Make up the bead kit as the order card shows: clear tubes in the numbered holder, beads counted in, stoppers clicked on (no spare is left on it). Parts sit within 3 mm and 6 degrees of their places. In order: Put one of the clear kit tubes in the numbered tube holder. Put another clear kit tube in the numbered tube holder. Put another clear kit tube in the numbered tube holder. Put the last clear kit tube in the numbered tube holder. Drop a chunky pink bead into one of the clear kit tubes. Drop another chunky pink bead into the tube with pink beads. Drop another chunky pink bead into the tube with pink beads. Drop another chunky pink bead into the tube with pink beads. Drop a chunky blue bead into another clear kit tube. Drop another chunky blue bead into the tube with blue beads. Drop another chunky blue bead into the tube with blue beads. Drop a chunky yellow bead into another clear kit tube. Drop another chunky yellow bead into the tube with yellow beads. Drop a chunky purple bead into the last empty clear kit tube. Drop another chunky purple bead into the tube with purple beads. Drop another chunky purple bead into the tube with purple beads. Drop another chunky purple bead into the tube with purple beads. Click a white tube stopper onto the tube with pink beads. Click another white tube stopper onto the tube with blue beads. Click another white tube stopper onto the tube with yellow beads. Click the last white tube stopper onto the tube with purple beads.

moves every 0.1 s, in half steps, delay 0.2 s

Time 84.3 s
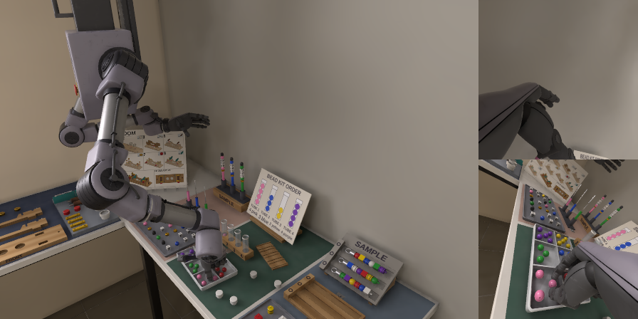C524 R471695463500600500496500600004t515532624i521559625m505543573r489540566l473538559e420589421 L451614598576522438435537433096t515512623i526395624m505394625r484394621l460398603e326611577

R511444539m500500497r500500497l500500498
R517446578t502508498m500500497l500500498
R520450612m500500497r500500497l500500498
R525454622i499492498m500500497r500501497l500501498
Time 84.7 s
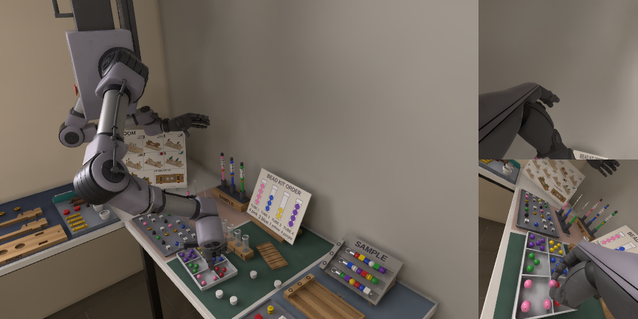C524 R472685468500600500495500600003t514533624i521558625m505543569r489540562l473538556e423583416 L452614597576522438435537433096t515512623i526395624m505394625r484394621l460398603e326611577

R527458625
R529462625m500500497r500501497l500501498
R525476615
R521494598
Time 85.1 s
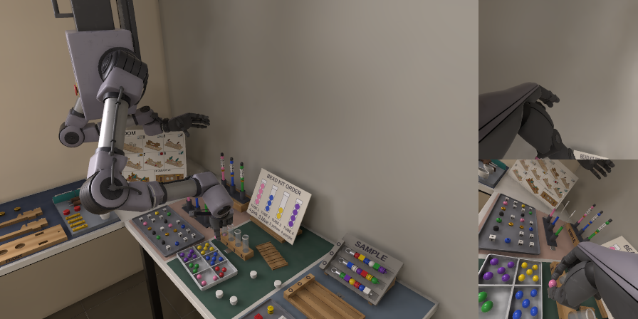C524 R477676494500600500496500600003t514533624i521558625m505543566r488541558l473539553e417598428 L451614598576522438435537433096t515512623i526395624m505394625r484394621l460398603e326611577

R515504570m500501498r500501499l500501499
R509504541
R504502520
hold
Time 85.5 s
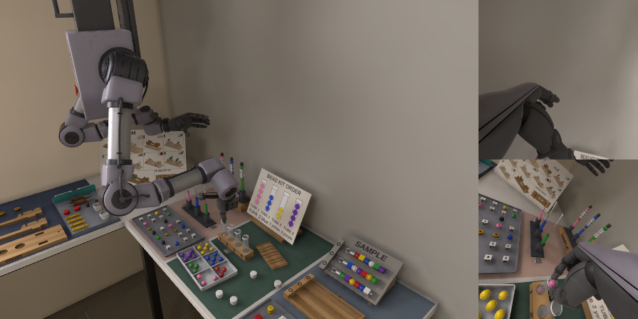C524 R481674513500600500496500600003t514533624i521558626m505544563r488542556l472539552e413616453 L451614598576522438435537433096t515512623i526395624m505394625r484394621l460398603e326611577

hold
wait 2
Rt502507498i499493497
Rt501503499i500497499
Rt500499500i500501500
